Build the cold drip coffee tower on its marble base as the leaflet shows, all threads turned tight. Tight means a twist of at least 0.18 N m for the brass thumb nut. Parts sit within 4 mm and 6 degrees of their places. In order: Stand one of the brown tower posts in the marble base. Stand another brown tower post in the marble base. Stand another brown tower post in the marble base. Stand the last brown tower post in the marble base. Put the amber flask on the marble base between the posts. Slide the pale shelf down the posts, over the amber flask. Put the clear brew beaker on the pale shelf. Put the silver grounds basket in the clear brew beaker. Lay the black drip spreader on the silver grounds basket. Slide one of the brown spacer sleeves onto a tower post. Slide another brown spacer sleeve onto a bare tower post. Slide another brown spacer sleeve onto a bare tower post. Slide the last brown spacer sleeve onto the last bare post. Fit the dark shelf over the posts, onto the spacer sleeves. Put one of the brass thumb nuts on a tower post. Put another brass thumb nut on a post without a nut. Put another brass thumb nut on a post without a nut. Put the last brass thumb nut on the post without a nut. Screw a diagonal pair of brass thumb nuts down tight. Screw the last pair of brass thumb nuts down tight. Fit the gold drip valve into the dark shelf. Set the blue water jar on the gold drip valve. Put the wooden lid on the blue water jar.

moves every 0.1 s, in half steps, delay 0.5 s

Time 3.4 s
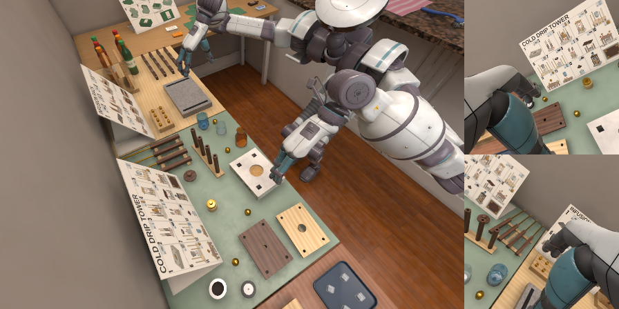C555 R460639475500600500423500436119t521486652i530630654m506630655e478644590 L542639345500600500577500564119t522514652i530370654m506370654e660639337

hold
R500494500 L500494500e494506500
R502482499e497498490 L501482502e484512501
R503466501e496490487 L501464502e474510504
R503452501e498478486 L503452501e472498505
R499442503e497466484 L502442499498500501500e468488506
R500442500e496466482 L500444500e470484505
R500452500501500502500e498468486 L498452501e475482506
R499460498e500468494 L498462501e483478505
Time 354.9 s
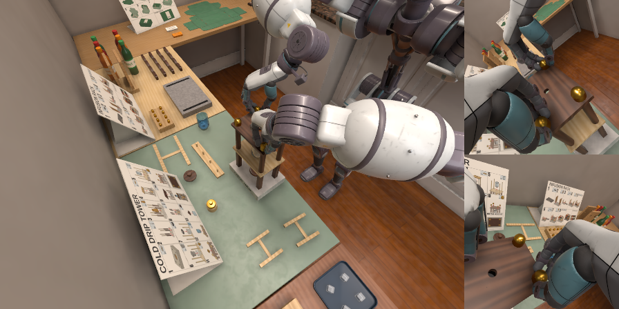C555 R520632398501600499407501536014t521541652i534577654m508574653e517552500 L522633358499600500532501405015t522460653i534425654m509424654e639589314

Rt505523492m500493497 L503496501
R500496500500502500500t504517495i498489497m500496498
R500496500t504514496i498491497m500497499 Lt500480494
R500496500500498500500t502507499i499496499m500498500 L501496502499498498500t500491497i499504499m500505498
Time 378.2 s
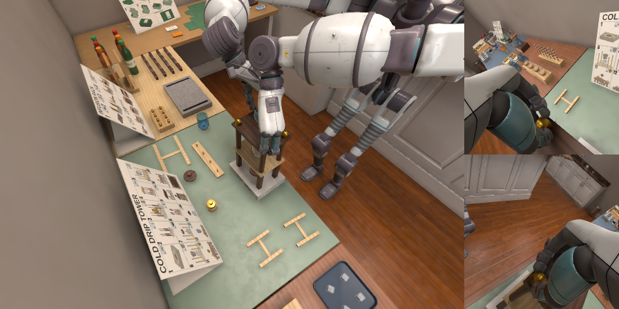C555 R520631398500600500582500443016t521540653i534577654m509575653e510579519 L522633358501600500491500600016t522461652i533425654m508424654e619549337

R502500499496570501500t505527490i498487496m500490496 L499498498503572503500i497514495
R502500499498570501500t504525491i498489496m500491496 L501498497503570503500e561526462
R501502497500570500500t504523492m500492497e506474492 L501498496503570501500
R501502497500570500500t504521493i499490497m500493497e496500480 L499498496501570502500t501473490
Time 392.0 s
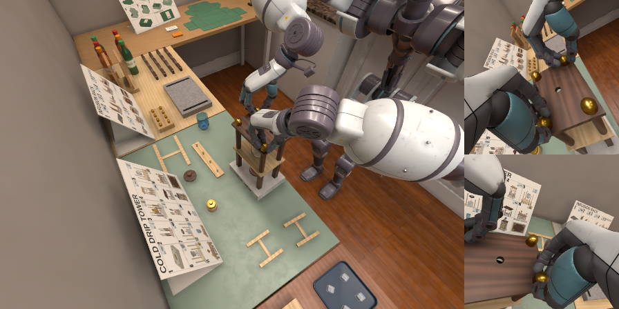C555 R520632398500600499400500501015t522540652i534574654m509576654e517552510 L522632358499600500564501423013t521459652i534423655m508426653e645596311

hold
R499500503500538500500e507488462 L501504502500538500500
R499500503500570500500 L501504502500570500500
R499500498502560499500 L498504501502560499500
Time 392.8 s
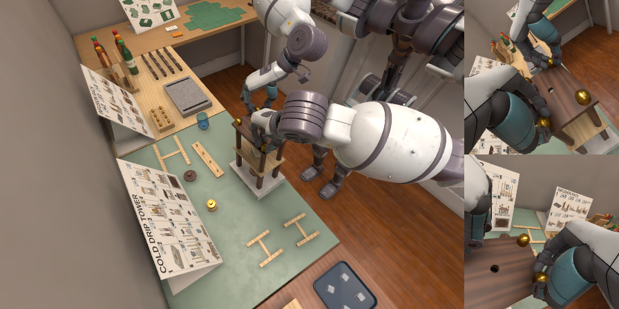C555 R520632398500600499403500524015t522540652i534575654m509576654e518551502 L522632358499600500544500410013t521459652i534424655m508426653e640598313

R500500500500538500500e521462462 L500504500498538501500
R500500500500572500500e541434430 L500504500498570501500
R499498498501562502500e537444438 L498504501499562498500
L500504500
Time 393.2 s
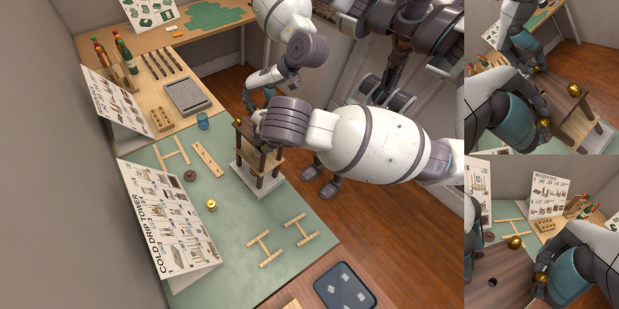C555 R520632398501600500409501542015t522540652i534574654m509576654e518551494 L522632358500600501526501403013t521459652i534424655m508426653e632600317

Lt500472489m500509496
R501498502502500499500
hold
hold
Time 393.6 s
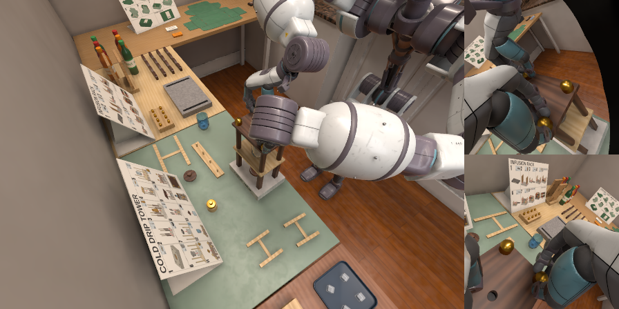C555 R520632398500600499426501567015t522540652i534574654m509576654e522544488 L522632358499600501497501400013t522459652i534423655m508427653e627599320

R501498502500498500500t501515496i499493498m500493497 L502504499500498500500t499485495i499509497m500505498
R501498502500492500500t500499500i500499500m500499500 L502502499500492500500t500501500i500501500m500501500
R500496500500476500500i500501500m500501500 L502502499500478500500i500499500m500499500
R500496500500462500500t500505500i499499500m500498500 L502500499500462500500t500495499i499503499m501499500
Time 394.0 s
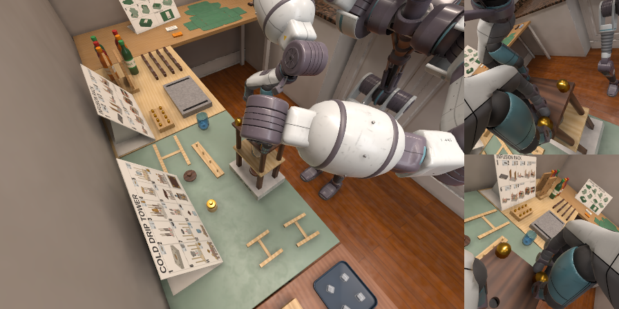C555 R520632398500600500429500570015t522540652i534574654m509576654e524542485 L522632358500600500492500400013t522459652i534423655m508427653e623598323

R502498499500454500500t501519495i498493498m500492497e496494539 L502500499500454500500t501481495i498509497m500505498
R503498501498454501500t502530490i498487496m500487494 L502500499502454499500t503470490i498515496m500511496
R501500502t502532488i498484495m499485493 Lt505467488i497516495m499514494
R500502500498494501500i498484494m499484493 L501502502501492502500t507469488m499515494
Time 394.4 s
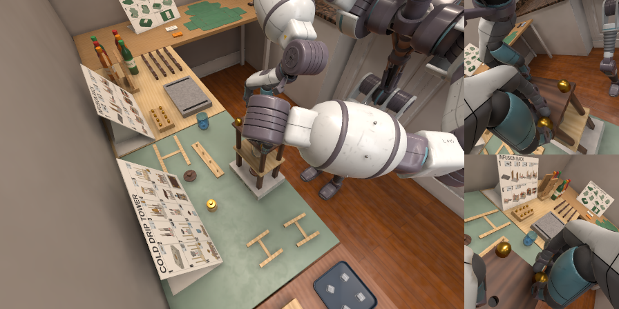C555 R520632398500600500426500568018t522538653i534575654m509577654e524542485 L522632358500600500496500400016t522461653i534422655m508427653e624598322

R498502501500506500500i497484494 L501504502501504502500m499515493
R498502501500508500500 L500504500500506500500t509471489i498514495m500514494
R500502500500508500500i497486495 L500504500500508500500t509472489i498513495m500513494
R500502500500512500500e504496486 L498504501500512500500t508473490m500512494e489494506
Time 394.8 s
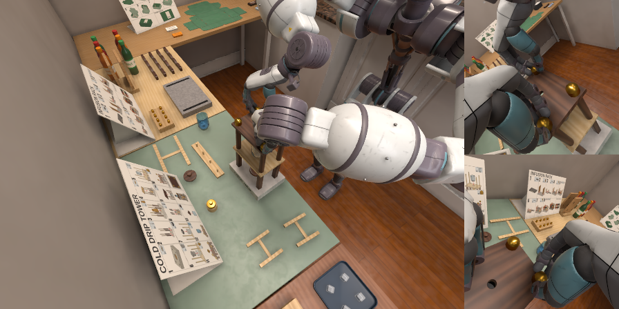C555 R520632398500600500409500543015t523541653i534576654m509577654e523541491 L522632358500600500525500403013t518458652i534424655m509425654e631599318

R500502500500530500500t503529489m500485494 L501504502500528500500t508474491i497512496m499512495
R498502501500550500500 L501504502499548498500t507475491
R498504501502560499500e506506452 L499506503499560498500m500511495
R497504499502560499500t502527490i497487496m499486494 L498506501499560498500
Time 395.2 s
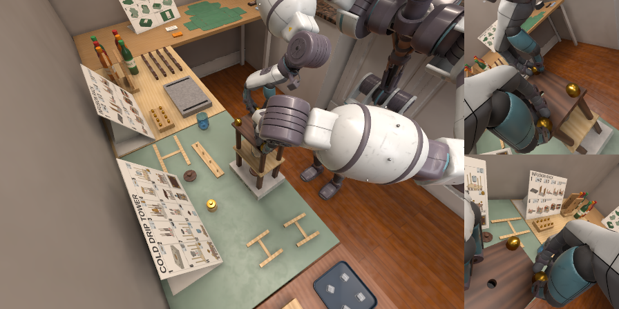C555 R520632398500600500411500545014t522541653i534574654m508577654e523541492 L522632358500600500522500402013t519458653i534424655m508426654e632600317

R500502500502540499500i497488496 L500506500499540498500t502475491i498514495m500508496
L503506501499518498500i498515495
Rt503526491 Lt498474491i498516495
Lt498473490i498517494
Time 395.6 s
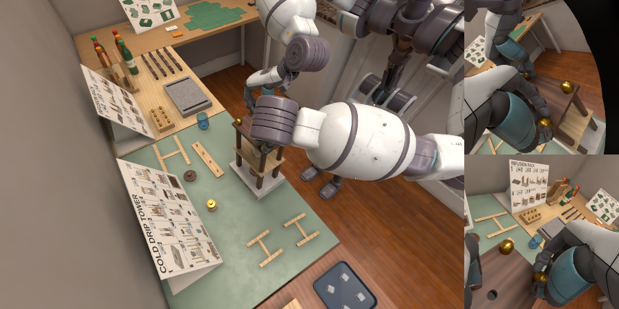C555 R520632398500600499424501565014t522541653i535574654m509577655e524542488 L522632358499600501499501400013t523459653i534423655m508428653e626599320

Rt503525491m499487494
Ri498489496 L502506499t498473490
R500502500500498500500t501513496i499494498m500493497 Lt497473490
R500502500500496500500t500501500i500500501m501500500
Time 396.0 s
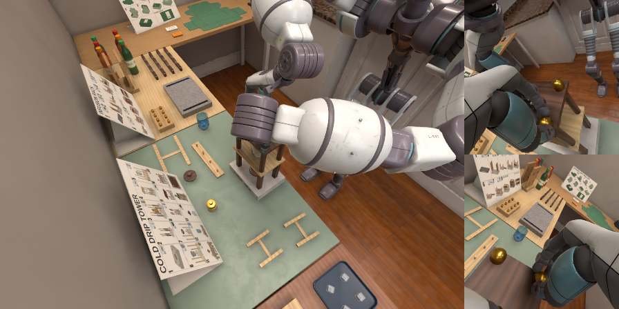C555 R520632398501600500441501581014t522541653i534575654m509577655e524543482 L522632358500600501476501403013t527459653i533422655m508429652e618598326

R500500500500472500500t500499500i500501500m501501500
R498500501500436500500m500501500e497490543
R498500501500406500500t500500499i500501499m500501500
R500498500498394501500t499499500m500501500e490494589
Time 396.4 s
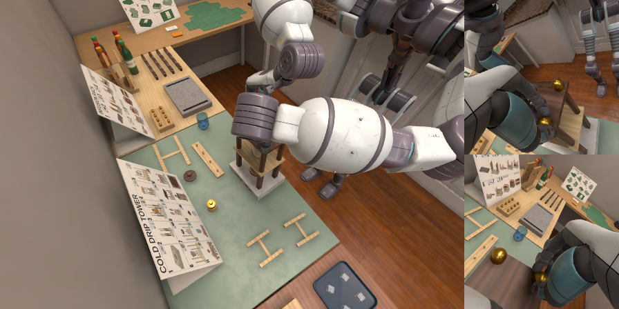C555 R520632398501600500441500581014t522541653i534575654m508577654e524543482 L522632358500600501476501403012t526458653i534422655m508429652e618598326

R501496502498392501500t499496500i500505500m500505500 Lt496473490
R501496502498392501500t498493500i499507500m500508499e487512617
R501498502498392501500t498493499m500505499
R501498502496392499500t499496500m500501500e488540628 L502506499
